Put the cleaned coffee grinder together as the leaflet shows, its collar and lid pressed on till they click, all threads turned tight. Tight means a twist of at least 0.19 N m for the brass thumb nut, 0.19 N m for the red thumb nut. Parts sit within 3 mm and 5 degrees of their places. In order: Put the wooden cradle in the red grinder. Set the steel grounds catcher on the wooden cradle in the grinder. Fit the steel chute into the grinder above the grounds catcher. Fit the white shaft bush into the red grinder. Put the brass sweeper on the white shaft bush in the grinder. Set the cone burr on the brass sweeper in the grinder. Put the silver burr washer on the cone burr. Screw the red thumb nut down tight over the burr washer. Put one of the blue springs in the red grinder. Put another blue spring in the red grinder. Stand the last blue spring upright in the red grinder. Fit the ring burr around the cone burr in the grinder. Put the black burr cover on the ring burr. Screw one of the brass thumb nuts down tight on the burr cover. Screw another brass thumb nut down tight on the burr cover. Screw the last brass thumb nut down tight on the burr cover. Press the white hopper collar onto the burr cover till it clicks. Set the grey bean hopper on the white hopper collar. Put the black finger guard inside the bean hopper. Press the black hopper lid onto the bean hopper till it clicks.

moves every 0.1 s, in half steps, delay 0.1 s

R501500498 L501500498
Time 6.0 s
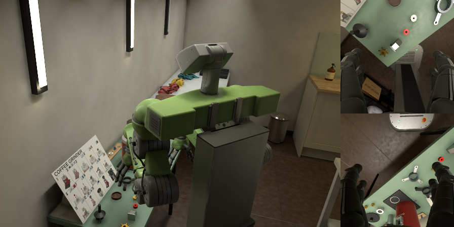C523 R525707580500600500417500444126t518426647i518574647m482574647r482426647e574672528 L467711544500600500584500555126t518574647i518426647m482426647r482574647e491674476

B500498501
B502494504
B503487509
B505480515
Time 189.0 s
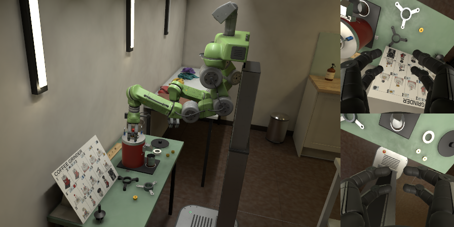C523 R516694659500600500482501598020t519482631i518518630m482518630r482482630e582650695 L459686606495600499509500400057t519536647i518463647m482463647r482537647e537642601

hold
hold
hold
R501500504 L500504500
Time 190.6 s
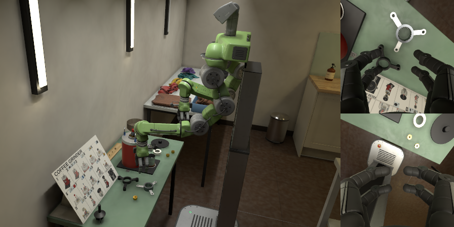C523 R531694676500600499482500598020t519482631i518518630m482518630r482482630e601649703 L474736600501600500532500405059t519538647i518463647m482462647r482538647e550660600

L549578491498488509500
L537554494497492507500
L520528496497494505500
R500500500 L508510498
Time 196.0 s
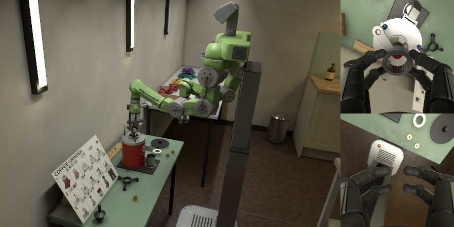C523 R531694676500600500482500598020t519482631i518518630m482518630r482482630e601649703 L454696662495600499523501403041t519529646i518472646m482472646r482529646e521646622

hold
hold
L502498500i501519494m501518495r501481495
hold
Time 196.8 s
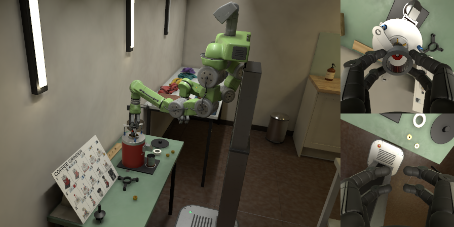C523 R531694676500600500482500598020t519482631i518518630m482518630r482482630e601649703 L454697662495600499523500403041t519529646i518472646m482472646r482529646e522646622

L502524498i501519494m501518495r501481495
L502528498t499488497i501519494m501518495r501481495e502506500
L502530500i501519494m501518495r501481495e502506500
L502526500i501519494m501518495r501481495e500506500
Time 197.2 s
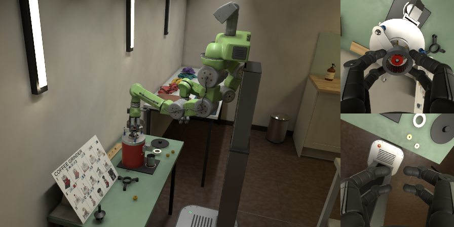C523 R531694676500600500482500598020t519482631i518518630m482518630r482482630e601649703 L454703662495600498523500403041t519529646i518472646m482472646r482529646e522648622

L504526499i501519494m501518495r501481495
L502516500i501519495m501518495r501481495
L502506500i501519495m501518495r501481495
Li501519495m501518495r501481495
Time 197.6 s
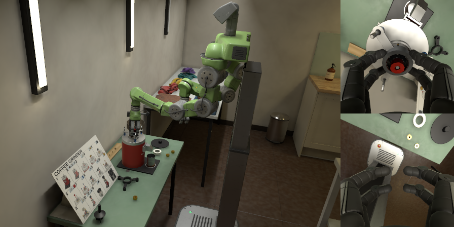C523 R531694676500600500482500598020t519482631i518518630m482518630r482482630e601649703 L454708662495600499523500403041t519529646i518472646m482472646r482529646e522649622

Li501519494m501518495r501481495
Li501519494m501518495r501481495
Li501519494m501518495r501481495
Li501519494m501518495r501481495
L503496497i501519494m502518495r502481495
Li502519494m502518495r502481495
Li502519494m502518495r502481495
L502496500i502519494m502518495r502481495
Li502519494m502518495r502481495
L502498500t499491498i501514496m501514496r501486496
Lt500497499i500505499m500505499r500495499
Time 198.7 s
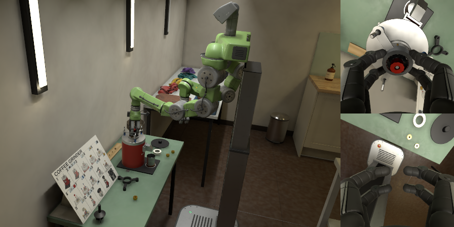C523 R531694676500600500482500598020t519482631i518518630m482518630r482482630e601649703 L454708662495600499523500403041t519529646i518472646m482472646r482529646e523650622

Lt500501500i500499500m500499500r500501500
Lt500501500i500499500m500499500r500501500
Lt500502500i500498500m500498500r500501500
Lt500502500i500498500m500498500r500502500
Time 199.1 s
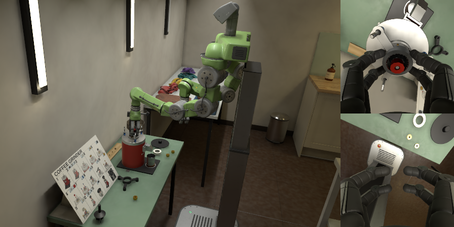C523 R531694676500600500482500598020t519482631i518518630m482518630r482482630e601649703 L454708662495600499523500403045t519531646i518470646m482470646r482531646e523650622

Lt500503500i500497500m500497500r500503500
hold
Lt500501500i500498500m500498500
Li500498500m500498500
L502496498t500502500i500497500m500496500r500502500
L502474498i500497500
L502450498t499503500i500497500r500503500
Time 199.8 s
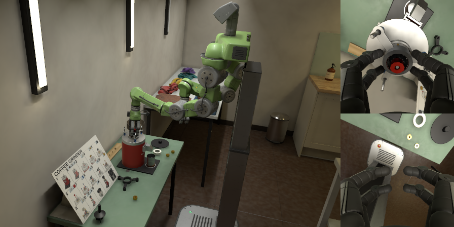C523 R531694676500600500482500598020t519482631i518518630m482518630r482482630e601649703 L454708662495600499523500403052t519534646i518466646m482466646r482534646e522649622

L501436494500498500500
L499440480500496498500
L494462448500486498500
L489490416500478498500
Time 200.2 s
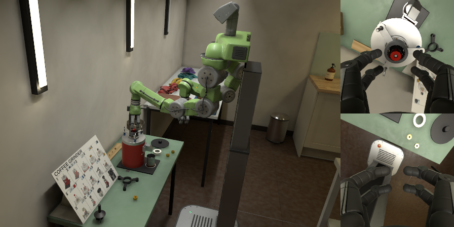C523 R531694676500600499482501598020t519482631i518518630m482518630r482482630e601649703 L454696661495600499525500403057t518537646i518463646m482464646r482537646e522646621

L487524396500472498500
L485550391500468498500
L489574396500466500500
L491586406498468500500
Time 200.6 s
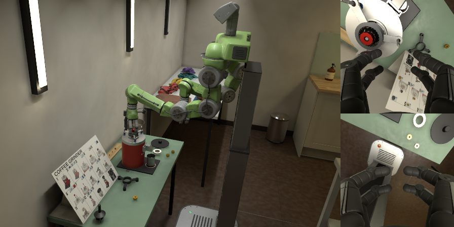C523 R531694676500600499482501598020t519482631i518518630m482518630r482482630e601649703 L451700641496600498542500409057t518537646i518463646m482464646r482537646e524649613

L497596416498470500500e514532472
L502602426498470500500
L507608433498470502500
L509612439498470502500
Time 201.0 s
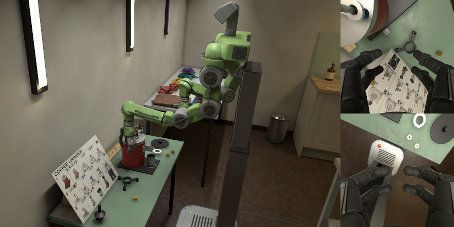C523 R531694676500600500482500598020t519482631i518518630m482518630r482482630e601649703 L450719623498600497562499421057t518537646i518463646m482464646r482537646e526656607

L510614446498470502500
L510612453498472502500
L508594461501478504500
L506568472501482504500
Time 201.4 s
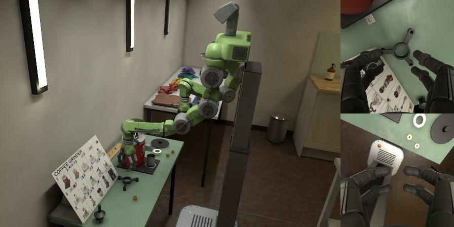C523 R531694676500600500482500598020t519482631i518518630m482518630r482482630e601649703 L451743612498600496577498436058t518537646i518463646m482464646r482537646e526662604

L505536487
hold
hold
hold
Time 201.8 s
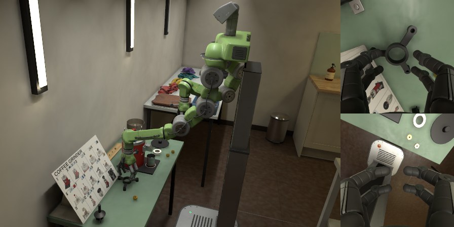C523 R531694676500600500482500598020t519482631i518518630m482518630r482482630e601649703 L452753608498600496582500443058t518537646i518463646m482464646r482537646e526664603

L500498500
L500502500
L500518498
L500534498500498500500t500497500i500503500m500502500r500498500
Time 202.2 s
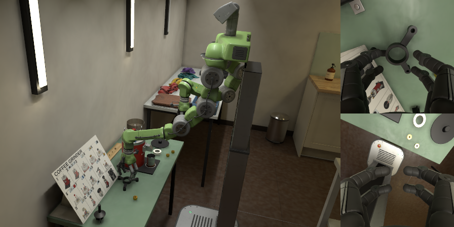C523 R531694676500600500482500598020t519482631i518518630m482518630r482482630e601649703 L452753608497600496582500442058t518537646i518463646m482464646r482537646e526664603

L500540498i500504500m500504500r500496500
L500536498t500494499i500509499m500509499r500491499
L502522500t501500500i500501500m500500501r500500501
Lt500500501m500499500r500500501
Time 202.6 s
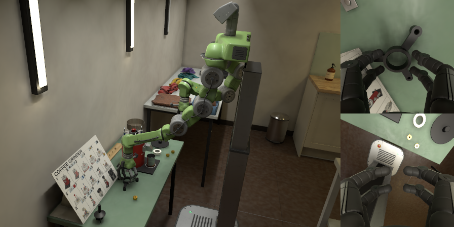C523 R531694676500600500482500598020t519482631i518518630m482518630r482482630e601649703 L451760607497600496582500443050t518534646i518467646m482468646r482533646e522664603

Lt500501501m500497501
Lt500498500i500503500m500503500r500497500
Lt500495500i500505500m500505500r500495500
Lt500495500r500495500
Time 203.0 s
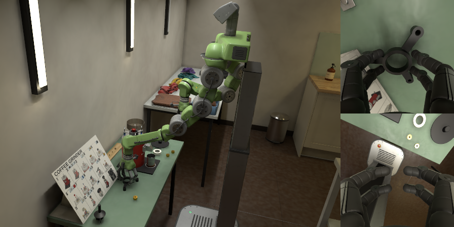C523 R531694676500600500482500598020t519482631i518518630m482518630r482482630e601649703 L451761607497600496582500443050t518533647i518467646m482467647r482533647e522664603

Lt500495500i500505500m500505500r500495500
Lt500498499r500496499
Lt500495498i500508498m500508498r500491498
Li500508498m500508498
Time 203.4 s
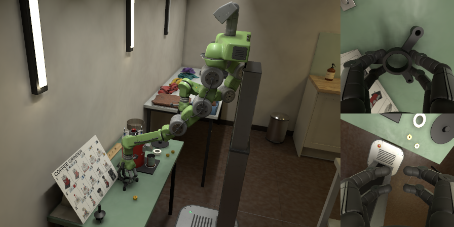C523 R531694676500600500482500598020t519482631i518518630m482518630r482482630e601649703 L451761607497600496582500443042t518529647i518471647m482472647r482529647e522664603

Lt500495499
Lr500493498
hold
hold
L502472502
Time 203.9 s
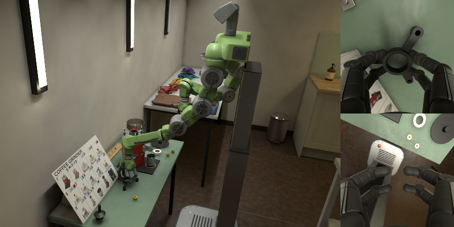C523 R531694676500600500482500598020t519482631i518518630m482518630r482482630e601649703 L451761607497600496582500443040t518528646i518472646m482472646r482527646e522664603

L503444503
L507412511500498500500
L513394520500494500500
L513380532500492500500
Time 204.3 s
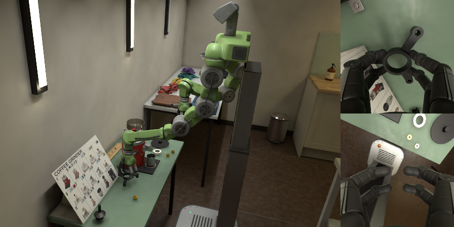C523 R531694676500600500482500598020t519482631i518518630m482518630r482482630e601649703 L452751608497600496582500443040t518528646i518472646m482473646r482527646e526664603

L511380539500490498500e514474509
L508380545500488498500
L507382550502488498500
L508384554501488496500
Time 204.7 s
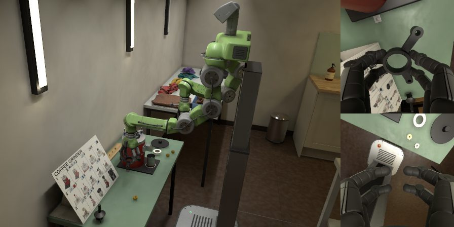C523 R531694676500600500482500598020t519482631i518518630m482518630r482482630e601649702 L454727616496600495586501449040t518528646i518472646m482473646r482527646e532660604

L507386558501488496500
L505390567502486498500
L503396575500486498500
L500412588500484498500
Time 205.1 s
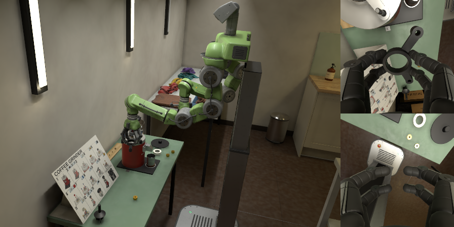C523 R531694676500600500482500598020t519482631i518518630m482518630r482482630e601649703 L455704628498600496590500457040t518528646i518472646m482473646r482527646e529654608

L498434601500482498500e465456545
L497466613500482500500
L498492615500484500500
L499514593500488500500
